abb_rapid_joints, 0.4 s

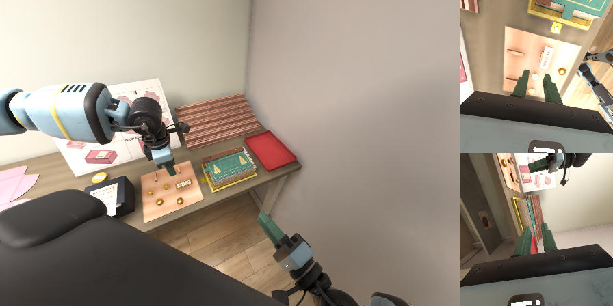R joints 73 46 -98 130 -63 -35 13, 373 4 90, 55 83 -1, -1 1 100, 22. L joints 138 69 -119 123 -91 76 9, 421 335 99, 1 0 -100, -69 -72 -1, 29. Torso joints 374. Base. Head 22 47. Camera 200 30 516, 63 25 -73, 37 -93 0
T_ROB_R: MoveAbsJ [73.1,45.9,-98.0,129.9,-63.2,-35.0,13.4], vmax, fine, tool0;
T_ROB_R: g_MoveTo 21.6;
T_ROB_L: MoveAbsJ [138.2,68.6,-119.2,122.7,-91.2,76.3,9.0], vmax, fine, tool0;
T_ROB_L: g_MoveTo 29.4;
Set_torso [374.4];
Set_base [0.0,0.0,0.0];
Set_head [21.9,47.0];

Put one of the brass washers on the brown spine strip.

T_ROB_R: MoveAbsJ [73.1,45.9,-98.0,129.9,-63.1,-35.0,13.4], vmax, fine, tool0;
T_ROB_L: MoveAbsJ [134.7,74.9,-123.4,125.8,-98.4,72.6,7.6], vmax, fine, tool0;
Set_base [0.1,0.1,0.0];
Set_head [21.8,47.0];
